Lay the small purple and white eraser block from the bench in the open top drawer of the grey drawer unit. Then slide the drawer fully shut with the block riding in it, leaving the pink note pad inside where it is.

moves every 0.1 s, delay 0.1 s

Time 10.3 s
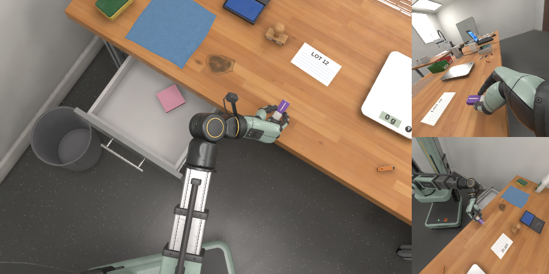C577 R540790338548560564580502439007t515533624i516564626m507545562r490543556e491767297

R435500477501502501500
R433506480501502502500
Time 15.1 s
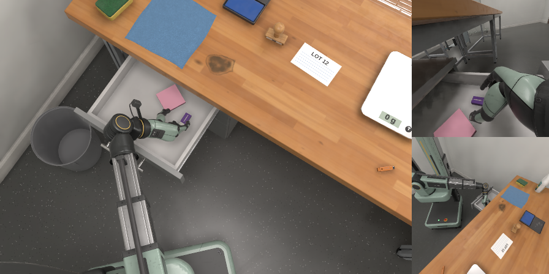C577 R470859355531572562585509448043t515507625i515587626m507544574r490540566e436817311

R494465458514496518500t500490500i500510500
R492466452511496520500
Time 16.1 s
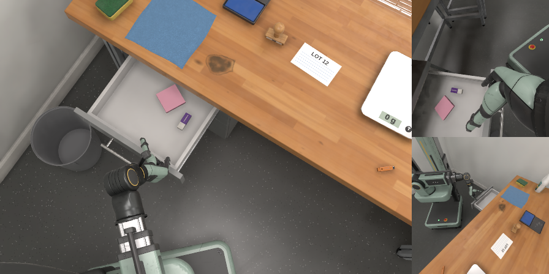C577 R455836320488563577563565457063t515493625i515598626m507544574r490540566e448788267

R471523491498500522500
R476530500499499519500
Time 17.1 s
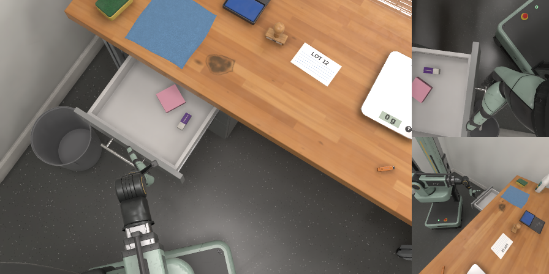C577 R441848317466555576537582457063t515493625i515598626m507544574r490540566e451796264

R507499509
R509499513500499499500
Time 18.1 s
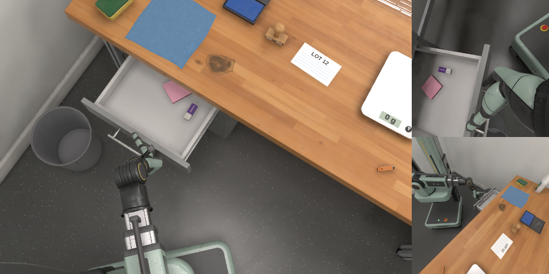C577 R448849331472557578558574467063t515493625i512600625m507544574r490540566e449798274

R521506543507494477500i505502500
R523506546506495477500
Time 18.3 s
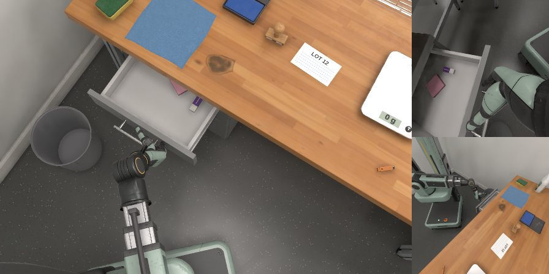C577 R451850338477557579568567472063t515493625i513599625m507544574r490540566e448800278

R525506549505495477500i505502499
R528507552505496477500i505502499
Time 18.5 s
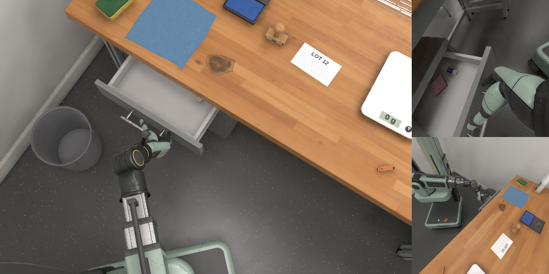C577 R455852345482557580578558476063t515493625i514600625m507544574r490540566e447804284

R530507554504496477500i505502499
R530507555504496477500i505503499
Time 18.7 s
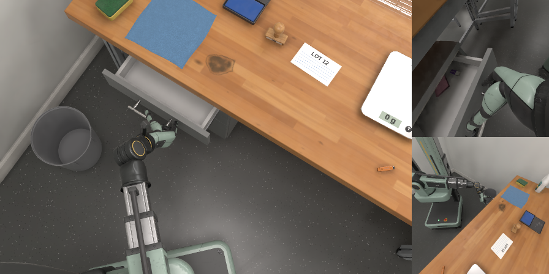C577 R460853354488558581585548479063t515493625i514599626m507544574r490540566e446807291

R530507554503497479500i505504498
R527506548502497482500i504506498
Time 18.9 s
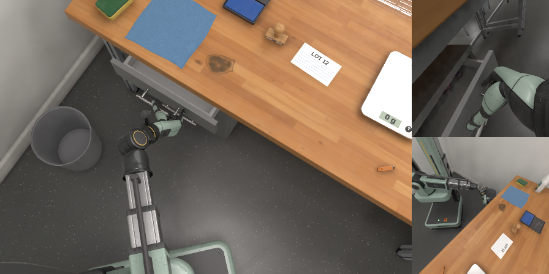C577 R465854364494558581591537481063t515493625i516598626m507544574r490540566e447811299

R523505540501498486500i504507497
R518503530501499489500i503509496
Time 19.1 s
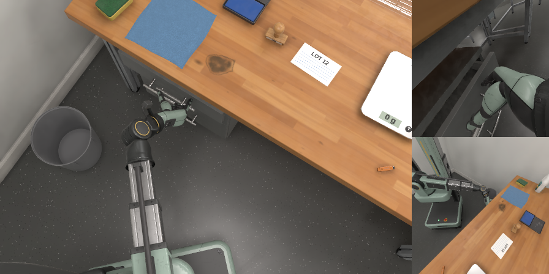C577 R470856372498558582595527483063t515493625i517599626m507544574r490540566e448815307

R514503523501499492500i502509496
R512501518501500494500i501510496
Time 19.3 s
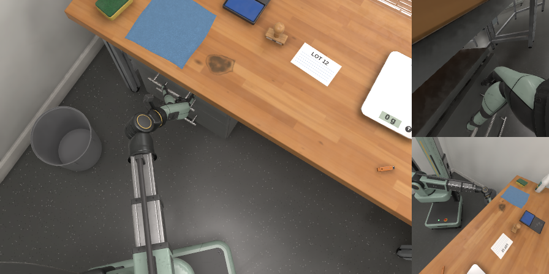C577 R473856377501558582596521483064t515493625i517600626m507544574r490540566e449818313

R510500514i501509496
R506499508i498501499
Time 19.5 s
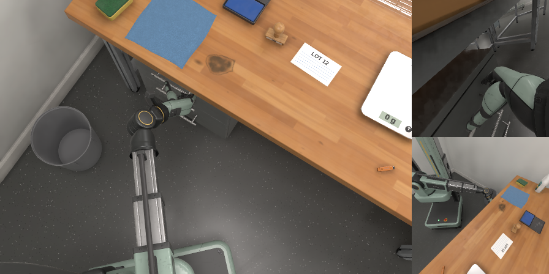C577 R475857380503557582597518484065t515493625i517604624m507544574r490540566e450820316

R504500505i499499500
hold
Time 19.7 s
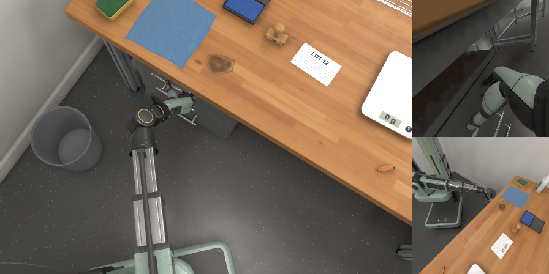C577 R476856381505557582597517482064t515493625i514602625m507544574r490540566e450820318

Ri502501500
Ri503501499
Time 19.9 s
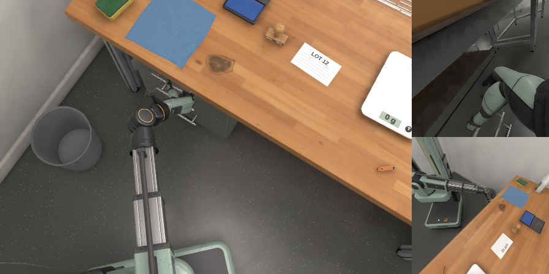C577 R476856381505557582597517482063t515493625i513600625m507544574r490540566e450820318

R500500502i504502499
R500500496i505502499
R498498488i505503499
R497496474i505505498
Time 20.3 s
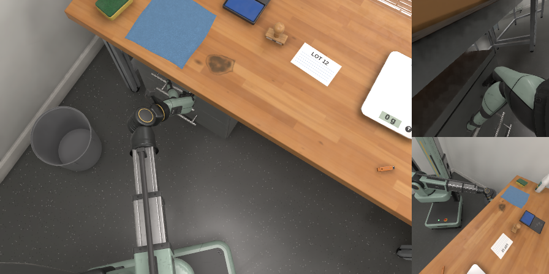C577 R476857381505557582597517482063t515493625i513600625m507544574r490540566e450820318

R495493460i501505498
R494492450i498502499
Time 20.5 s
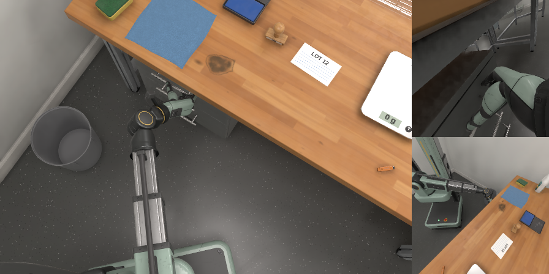C577 R476856378504557582597517483063t515493625i517599626m507544574r490540566e450820315

R494492447
R494493451i498501500
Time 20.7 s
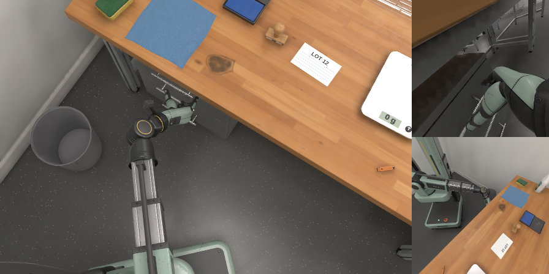C577 R475855370504557582597517483063t515493625i517599626m507544574r490540566e449818307

R495494458
R496495469
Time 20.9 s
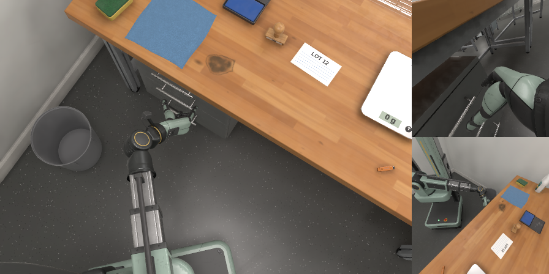C577 R473854361504557582597518484062t515493625i515598626m507544574r490540566e448817298

R498497478
R499498488
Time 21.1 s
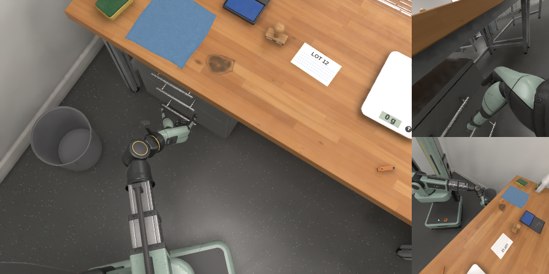C577 R472853355504557582597518484063t515493625i515600626m507544574r490540566e448816292

hold
hold
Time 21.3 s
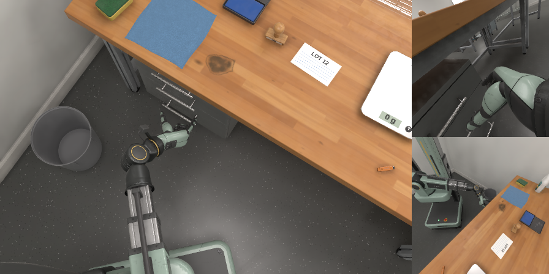C577 R472853352504557582597518484063t515493625i515600625m507544574r490540566e448816289

hold
hold
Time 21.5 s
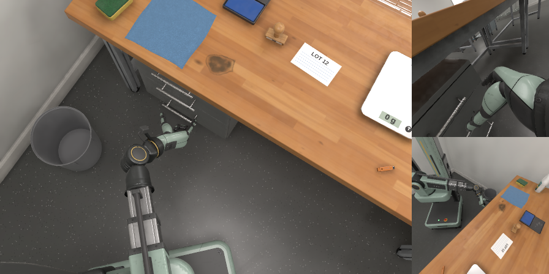C577 R472853352504557582597517484064t515493625i515600625m507544574r490540566e448816289

hold
hold
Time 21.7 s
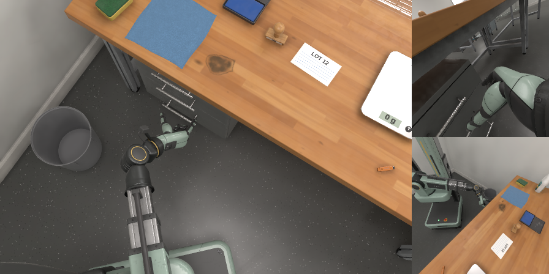C577 R472853352504557582597518484064t515493625i515600625m507544574r490540566e448816289

hold
hold
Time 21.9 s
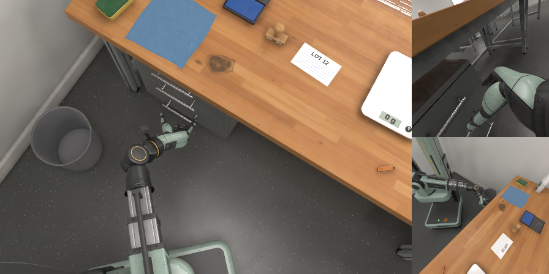C577 R472853352504557582597518484064t515493625i515600625m507544574r490540566e448816289

hold
hold
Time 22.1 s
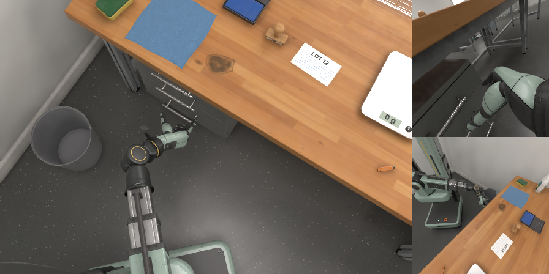C577 R472853352504557582597518484064t515493625i515600625m507544574r490540566e448816289

done
